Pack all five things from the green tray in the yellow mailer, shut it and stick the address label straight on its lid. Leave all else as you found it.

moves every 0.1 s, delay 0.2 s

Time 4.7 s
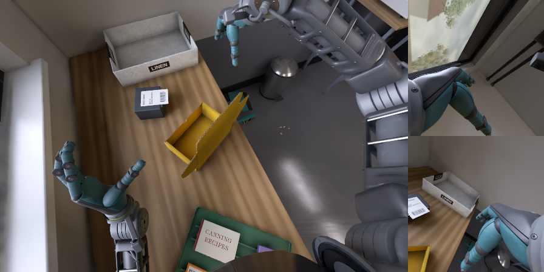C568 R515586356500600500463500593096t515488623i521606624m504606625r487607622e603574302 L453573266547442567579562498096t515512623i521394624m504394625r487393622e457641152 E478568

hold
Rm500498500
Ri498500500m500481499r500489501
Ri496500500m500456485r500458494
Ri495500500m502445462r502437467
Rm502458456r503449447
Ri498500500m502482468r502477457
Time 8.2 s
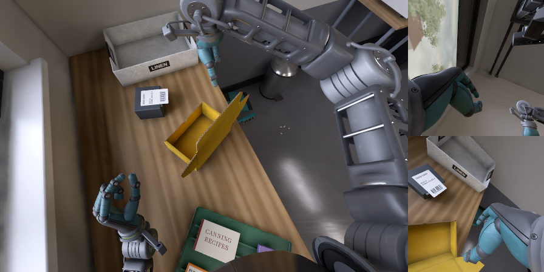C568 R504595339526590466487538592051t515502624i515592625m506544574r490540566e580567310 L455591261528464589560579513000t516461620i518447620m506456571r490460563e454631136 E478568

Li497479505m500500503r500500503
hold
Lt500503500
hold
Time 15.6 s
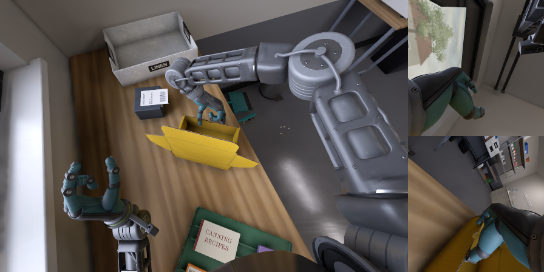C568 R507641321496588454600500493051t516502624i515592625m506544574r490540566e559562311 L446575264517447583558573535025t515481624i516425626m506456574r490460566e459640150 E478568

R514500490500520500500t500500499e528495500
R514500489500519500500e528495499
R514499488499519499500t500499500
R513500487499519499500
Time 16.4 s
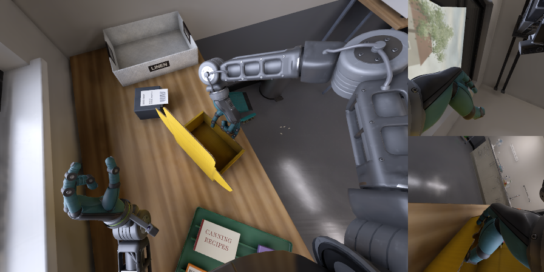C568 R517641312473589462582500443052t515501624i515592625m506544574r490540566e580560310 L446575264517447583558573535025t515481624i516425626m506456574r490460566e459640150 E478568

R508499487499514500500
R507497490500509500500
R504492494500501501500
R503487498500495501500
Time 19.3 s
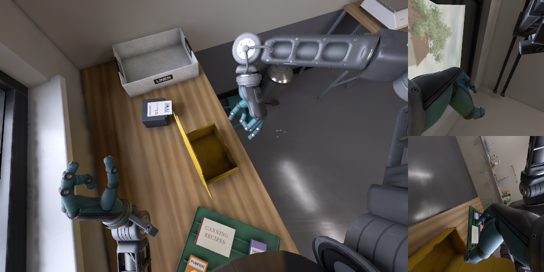C568 R531617306464588470565500424051t515502624i515592625m506544574r490540566e606553300 L448573264517447583558573535025t515481624i516425626m506456574r490460566e461639150 E478568

R500479500e500479500 L500480500e500479499
R500479500e500479500 L500479500e500479499
R500479500e500479500 L500479500e500479500
R500480500e500479500 L500480500e500479499
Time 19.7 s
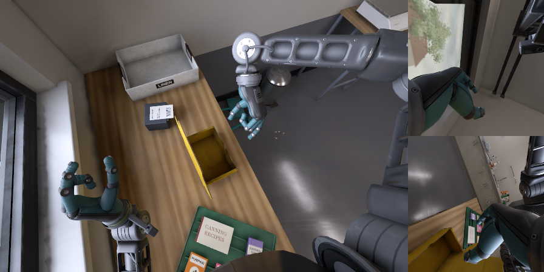C567 R528614306464588469566500424051t515502624i515592625m506544574r490540566e604548301 L446569262516447583558573536025t515481624i516425626m506456574r490460566e461634149 E478568

R500480500e500479500 L500479500e500479499
R500479500e500479500 L500479500e500479499
R500479500e500479500 L500479500e500479500
R500479500e500479500 L500479500e500479500
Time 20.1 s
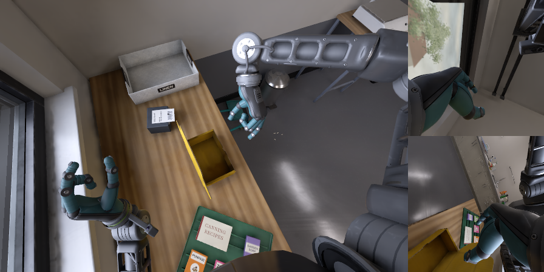C568 R530615310464588469566500424051t515502624i515592625m506544574r490540566e606549305 L449571267516447583558573536025t515481624i516425626m506456574r490460566e463636153 E478568

R500479500e500479500 L500479500e500479500
R500479500e500479500 L500479500e500479500
R500480500e500479500 L500480500e500479499
R500479500e500479500 L500479500e500479500
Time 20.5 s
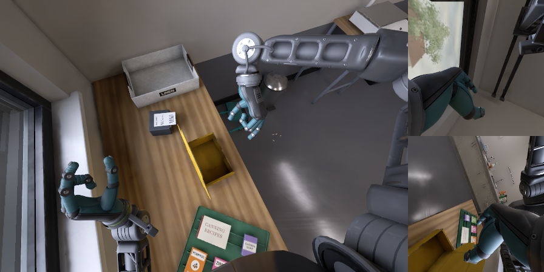C567 R533615306464588469565500424051t515502624i515592625m506544574r490540566e608549301 L451571263517447583558573536025t515481624i516425626m506456574r490460566e465636149 E478568

R500480500e499479500 L500480500e500479499
R500484500e499480501 L500484500e500478498
R500489500e499485501 L500489500e500482498
R500494500e499492501 L500494500e499490499
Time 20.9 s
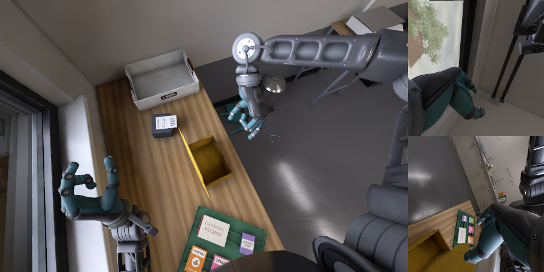C568 R531616308464588470565500424051t515502624i515592625m506544574r490540566e606550303 L449571265517446583558573535025t515481624i516425626m506456574r490460566e462636151 E478568

Le500498500
hold
hold
hold
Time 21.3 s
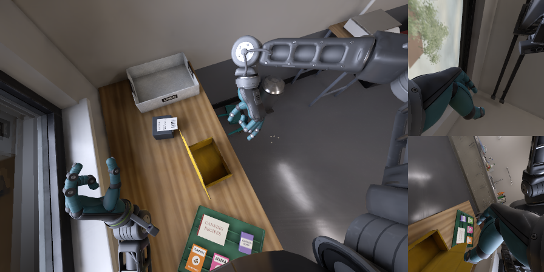C568 R530621313464588470565500424051t515502624i515592625m506544574r490540566e606554308 L448576270517447583558573535025t515481624i516425626m506456574r490460566e461640156 E478568

hold
B497500499
B486500493
B471500484
B456499476
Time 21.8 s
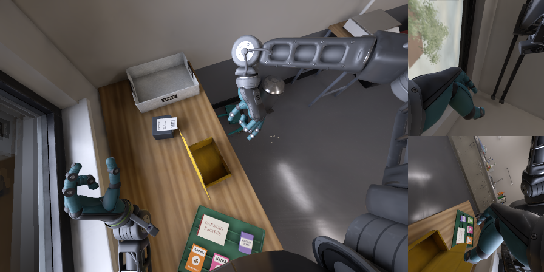C568 R531620311464588470564500424051t515502624i515592625m506544574r490540566e607554305 L449575269518446582558573535025t515481624i516425626m506456574r490460566e462640154 E478568

B447498471
B443498469
B445497470
B452495474
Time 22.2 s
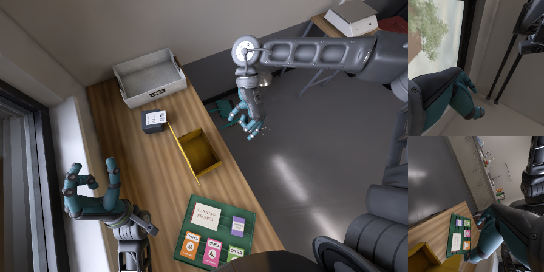C567 R536618298464588470564500423051t515502624i515592625m506544574r490540566e611552293 L453574256518446583558573535025t515481624i516425626m506456574r490460566e466638142 E478568

B465496480
B481498489
hold
hold
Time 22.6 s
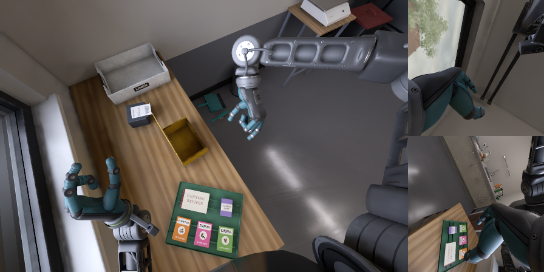C568 R534621304464588470565500424051t515502624i515592625m506544574r490540566e609555300 L452576262517447583558573535025t515481624i516425626m506456574r490460566e465640148 E478568

hold
hold
hold
hold
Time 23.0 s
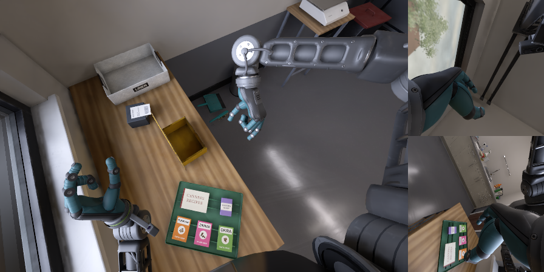C568 R530620306464588469566500425051t515502624i515592625m506544574r490540566e605554302 L448575262516446583558573536025t515481624i516425626m506456574r490460566e463639148 E478568

R500504498498503499500t500493500i500507500
R500509495496506499500
R501517491493510498500i500505500
R502523487490514496500
R503529484487519494500
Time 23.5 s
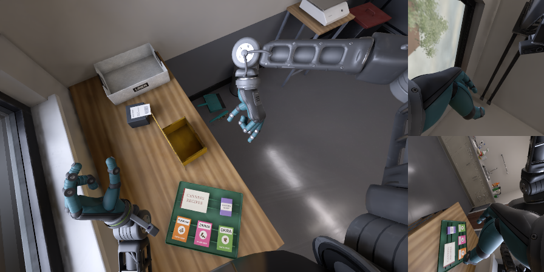C568 R530623304464587468561496421060t515496624i515598625m506544574r490540566e606556302 L448575262516446583558573536025t515481624i516425626m506456574r490460566e463639148 E478568

R504532481486521494500
R505534478485522493500
R505533477484522492500
R506531476483522491500e510516494
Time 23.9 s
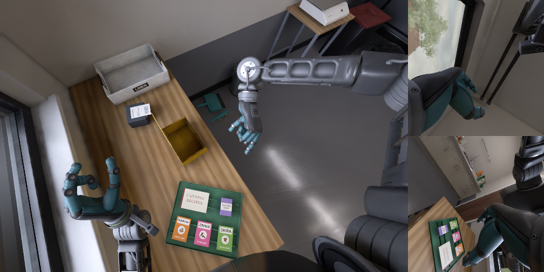C568 R531635297461584462536476410061t515495624i515598626m506544574r490540566e610564300 L448575262516446583558573536025t515481624i516425626m506456574r490460566e463639148 E478568

R506530475484522491500e510516493
R505529473484521491500e515524488
R503529472484521490500
R501528472484521490500
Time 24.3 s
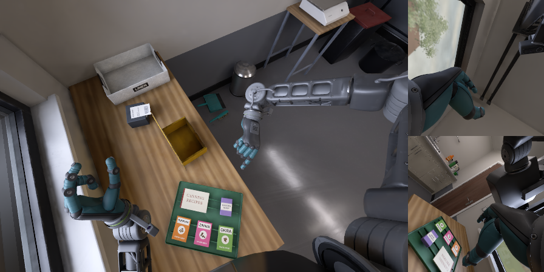C568 R533648286459579455502452412061t515495624i515598626m506544574r490540566e615572297 L448575262516446583558573536025t515481624i516425626m506456574r490460566e463639148 E478568

R500527472484521489500
R497526470485522489500
R494526470486522489500e513518485
R492526470487522489500
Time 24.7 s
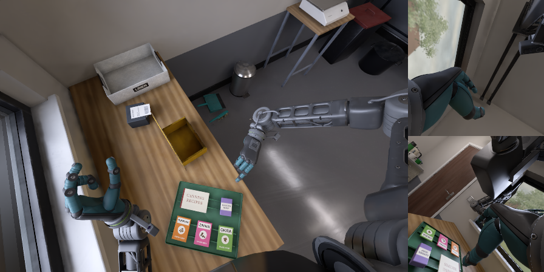C568 R533660274456575450468435431061t515495624i515598626m506544574r490540566e620580292 L448576262516447583558573536025t515481624i516425626m506456574r490460566e463639148 E478568

R490526470488522488500
R488526471489522486500
R487527470490522485500
R487527470491521483500
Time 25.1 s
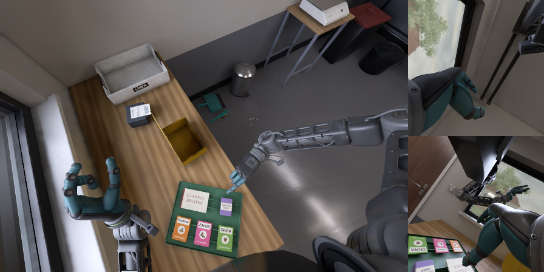C568 R530671261453573451438433459061t515495624i515598626m506544574r490540566e623587287 L448575262516446583558573536025t515481624i516425626m506456574r490460566e463639148 E478568

R488527469492520482500
R490526467493518480500
R494526465494516478500
R499525464494514476500
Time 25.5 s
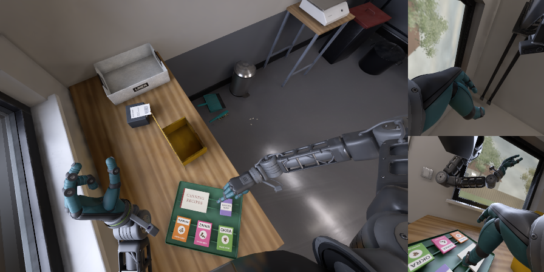C568 R524683248458578454415449490061t515495624i515598626m506544574r490540566e624594283 L448575262516446583558573536025t515481624i516425626m506456574r490460566e463639148 E478568

R503523462494512476500
R505518464496508478500
R506514469497506481500
R505510478498504486500
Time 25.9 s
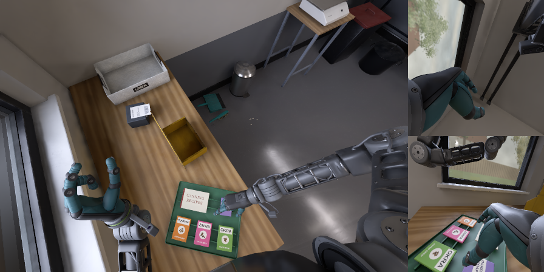C568 R525693232478585453403481511061t515495624i515598626m506544574r490540566e625602277 L448575262516446583558573536025t515481624i516425626m506456574r490460566e463639148 E478568

R504506485498502490500
R502502494
hold
R501500500500500500500
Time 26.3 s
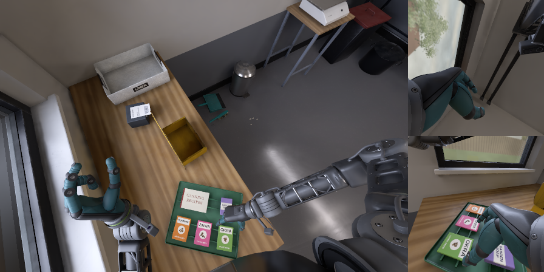C568 R527697223492587451401500516061t515495624i515598626m506544574r490540566e624606275 L448575262516446583558573536025t515481624i516425626m506456574r490460566e463639148 E478568

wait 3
R499500500
R499501501
hold
R500500500
